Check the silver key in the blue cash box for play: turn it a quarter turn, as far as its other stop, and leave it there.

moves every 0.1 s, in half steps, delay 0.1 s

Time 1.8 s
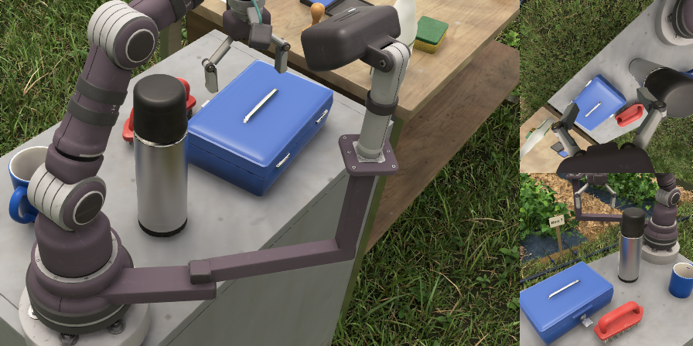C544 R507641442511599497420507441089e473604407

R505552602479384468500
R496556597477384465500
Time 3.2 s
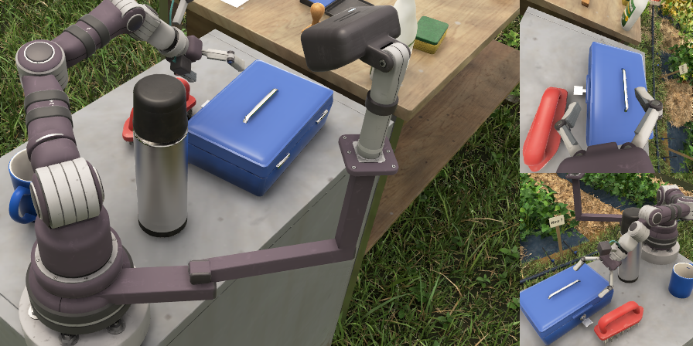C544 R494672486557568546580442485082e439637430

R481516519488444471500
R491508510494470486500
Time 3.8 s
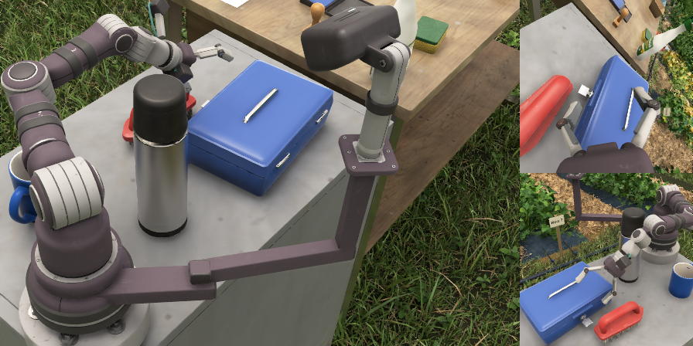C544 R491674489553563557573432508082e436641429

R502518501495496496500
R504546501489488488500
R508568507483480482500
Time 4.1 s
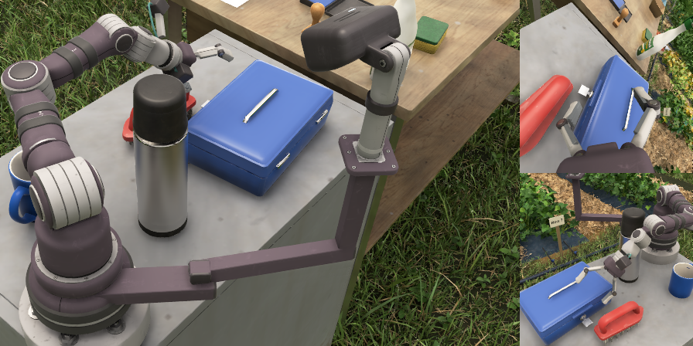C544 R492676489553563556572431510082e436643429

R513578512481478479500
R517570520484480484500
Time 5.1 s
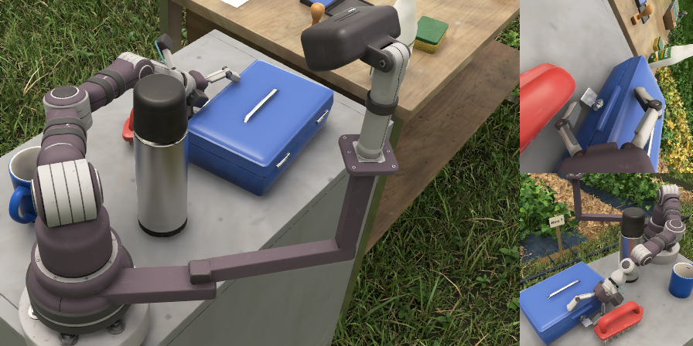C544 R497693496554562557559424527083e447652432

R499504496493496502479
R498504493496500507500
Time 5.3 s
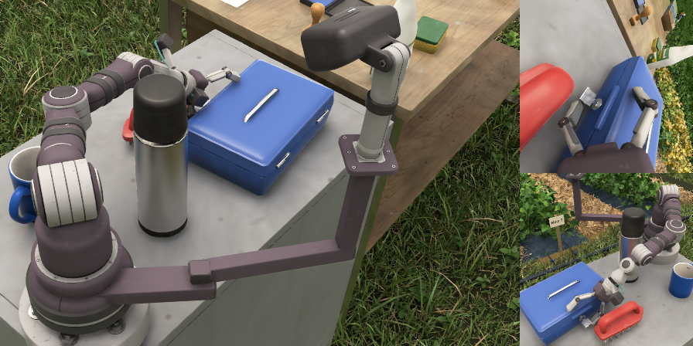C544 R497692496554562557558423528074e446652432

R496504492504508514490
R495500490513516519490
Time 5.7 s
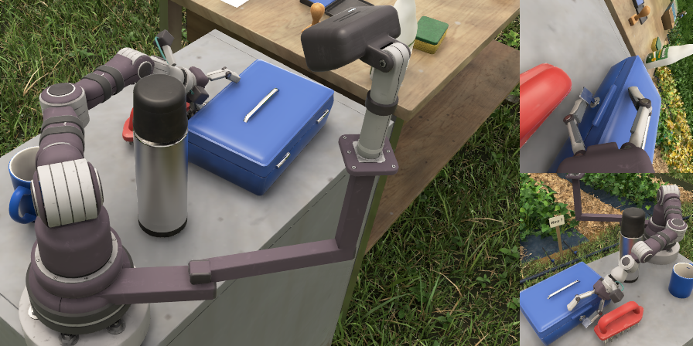C544 R497691495554562557561425525068e446651431

R498502493518522523490
R499504497517522520490
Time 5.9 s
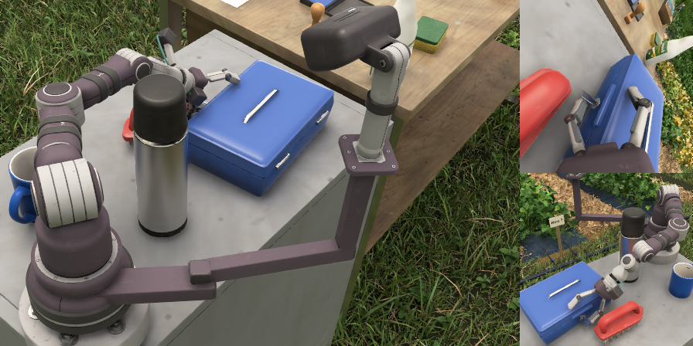C544 R496690495554562558566427516065e444650431

R501508498517522520488
R501510498513518517500
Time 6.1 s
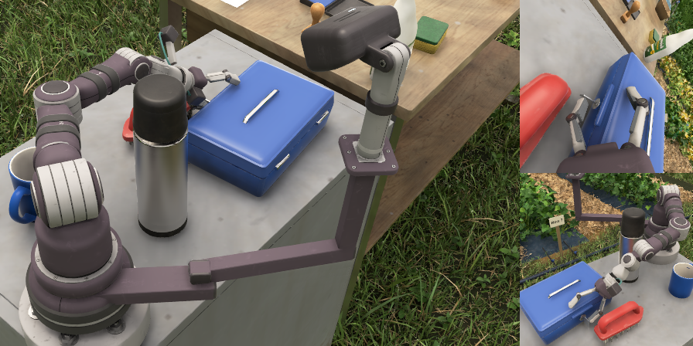C544 R496690495554561558570429510063e444650431

R501512498
hold
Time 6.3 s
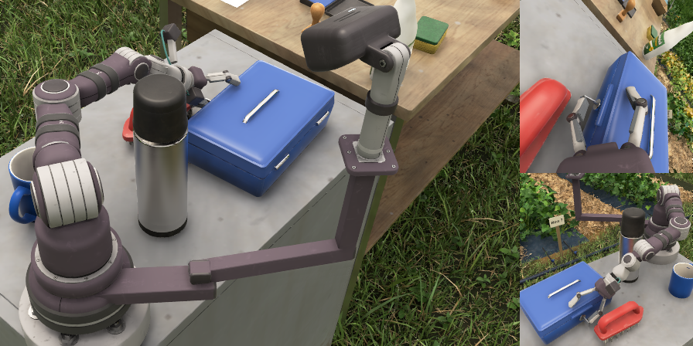C544 R496689495554561558572431506062e444650431

hold
hold
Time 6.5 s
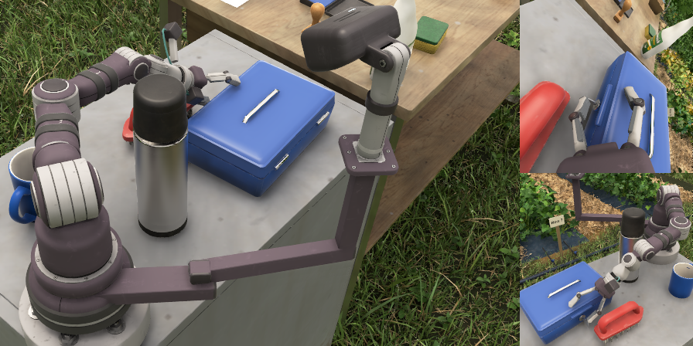C544 R496689495555560558572431502058e443649431

R499518497501504509494
hold
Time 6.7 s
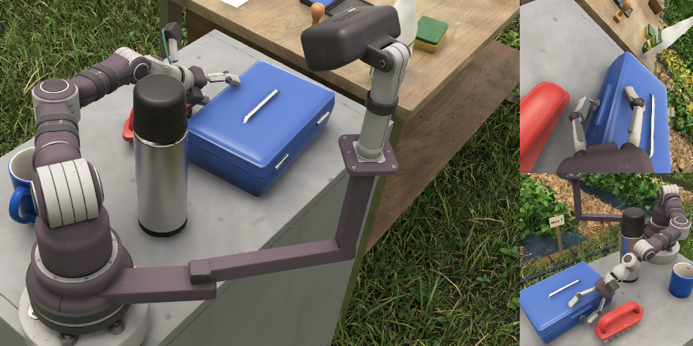C544 R496689495555560558572431502058e443649431

hold
R499516497499504508510
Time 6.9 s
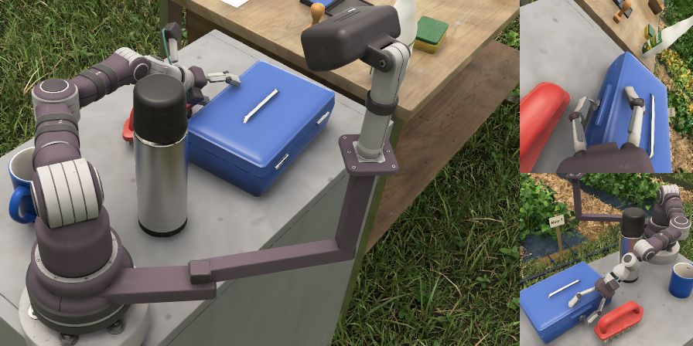C544 R496689495555560558573431502057e443649431

R497508495499504508506
R494496492499504508509
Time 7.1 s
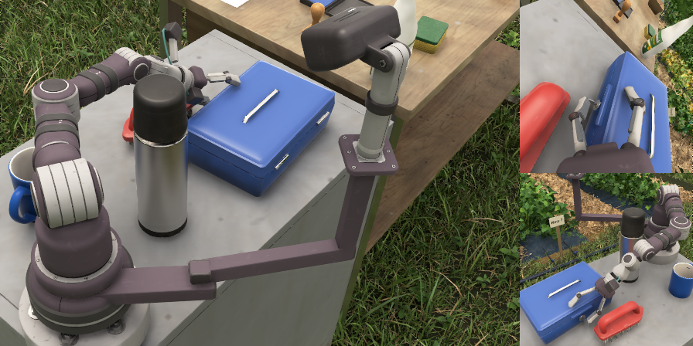C544 R496689495554561558573432502065e444649431

R492472487
R487452483501502504506
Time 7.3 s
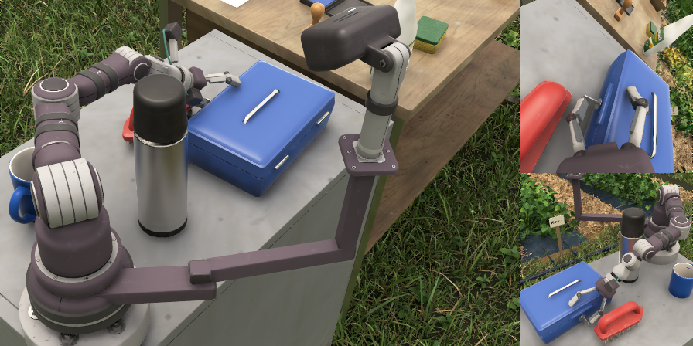C544 R496689494554561557574433502065e443649431

R483434480
R481424475499500502514
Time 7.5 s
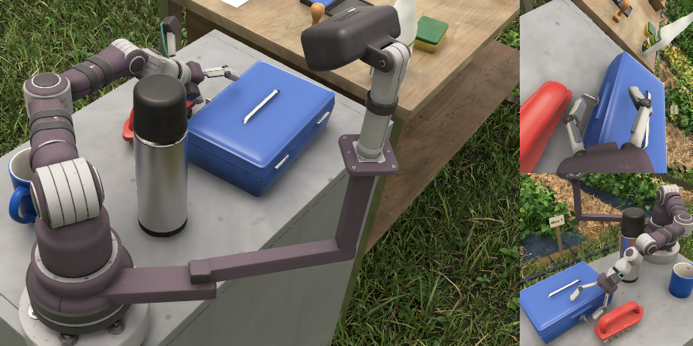C544 R495684493554562557575434501070e441647431

R476418469
R473418466500500500519e464460480
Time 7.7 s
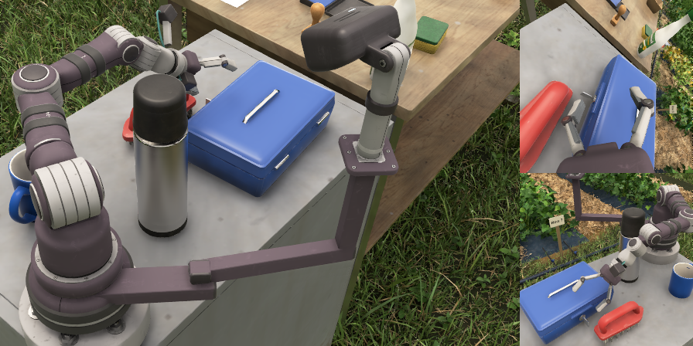C544 R492676490553562557575434501080e437641429

R474428469
R479444474
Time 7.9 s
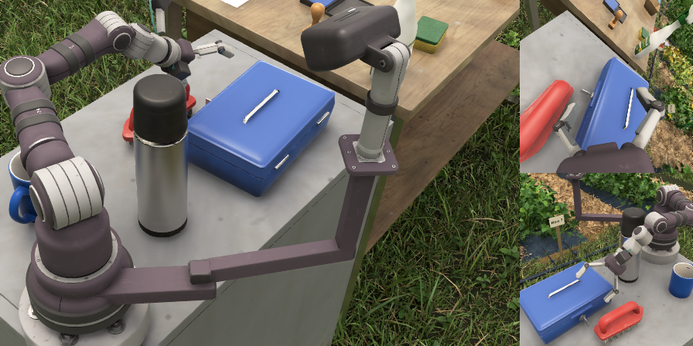C544 R490669487553562558575434501092e434638427

R487466483
R494484492
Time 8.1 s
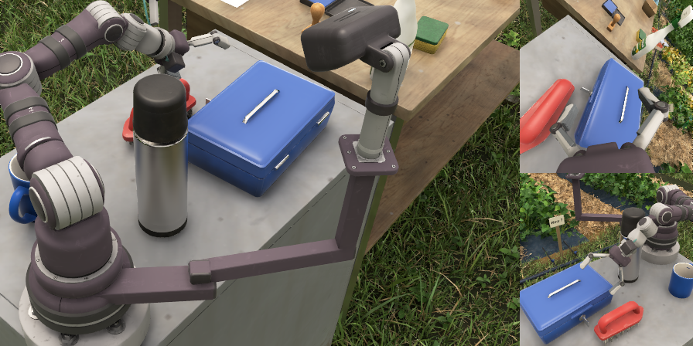C544 R488665485553562558575434501092e432636426

hold
hold
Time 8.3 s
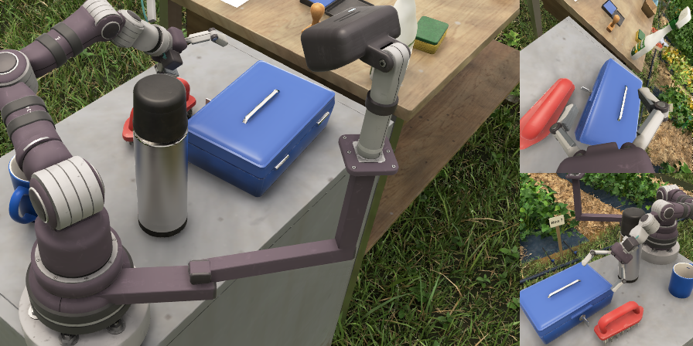C544 R488665485553562558575434501092e432635426

hold
hold
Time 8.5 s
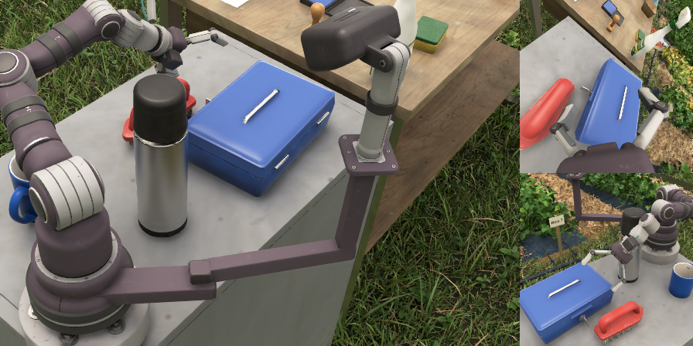C544 R488664485553562557575434501092e432635426

hold
hold
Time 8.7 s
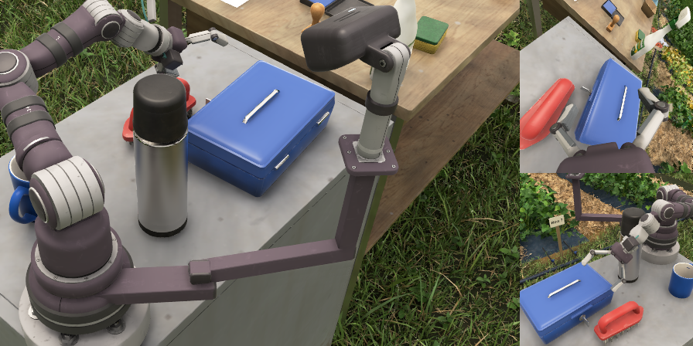C544 R488665485553562557575434501092e432636426

hold
hold
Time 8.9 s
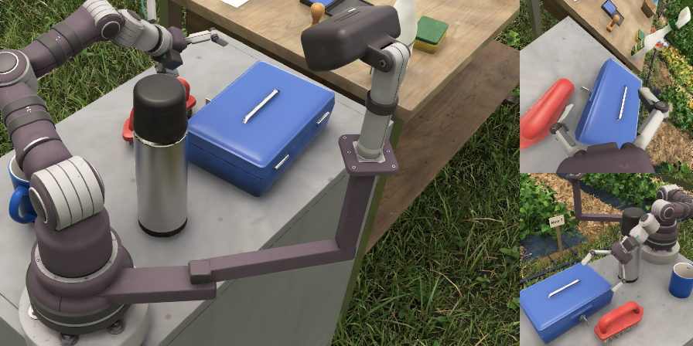C544 R488665485553562557575434501092e432636426

hold
hold
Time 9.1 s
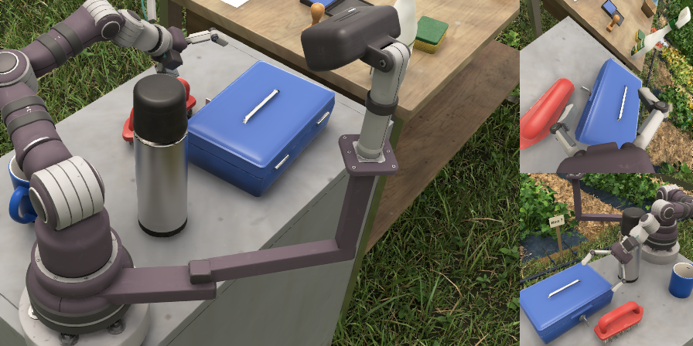C544 R488665485553562557575434501092e432636426

done
